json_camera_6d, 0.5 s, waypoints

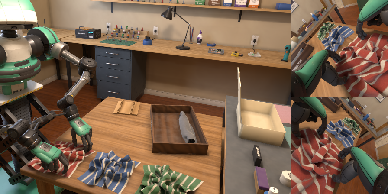R -373 295 925, -3 90 44, 99 8 -9, 64, tips 15 8 124, 24 86 125, 6 86 125, -10 40 67, -21 39 60. L -305 235 1060, -5 91 40, -83 -27 50, 60, tips 15 -10 124, 24 -84 126, 6 -84 125, -10 -40 66, -21 -39 59. Base. Camera 1425, 4 -91 -42
{"right": {"position": [-0.373, 0.295, 0.925], "rotation": [0.117, -0.436, 0.892, 0.993, 0.082, -0.090], "gripper": 0.064, "thumb": [0.015, 0.008, 0.124], "index": [0.024, 0.086, 0.125], "middle": [0.006, 0.086, 0.125], "ring": [-0.010, 0.040, 0.067], "little": [-0.021, 0.039, 0.060]}, "left": {"position": [-0.305, 0.235, 1.060], "rotation": [-0.560, 0.305, -0.770, -0.827, -0.266, 0.496], "gripper": 0.060, "thumb": [0.015, -0.010, 0.124], "index": [0.024, -0.084, 0.126], "middle": [0.006, -0.084, 0.125], "ring": [-0.010, -0.040, 0.066], "little": [-0.021, -0.039, 0.059]}, "base": [0.000, 0.000, 0.000]}

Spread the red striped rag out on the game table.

{"right": {"position": [-0.373, 0.298, 0.928], "rotation": [0.117, -0.436, 0.892, 0.992, 0.085, -0.089], "gripper": 0.067, "thumb": [0.016, 0.006, 0.125], "index": [0.024, 0.088, 0.125], "middle": [0.006, 0.088, 0.126], "ring": [-0.010, 0.040, 0.067], "little": [-0.021, 0.039, 0.060]}, "left": {"position": [-0.305, 0.239, 1.063], "rotation": [-0.560, 0.305, -0.770, -0.826, -0.268, 0.495], "gripper": 0.063, "thumb": [0.015, -0.007, 0.124], "index": [0.024, -0.086, 0.125], "middle": [0.006, -0.086, 0.126], "ring": [-0.010, -0.040, 0.066], "little": [-0.021, -0.040, 0.059]}, "base": [0.000, 0.000, 0.000]}
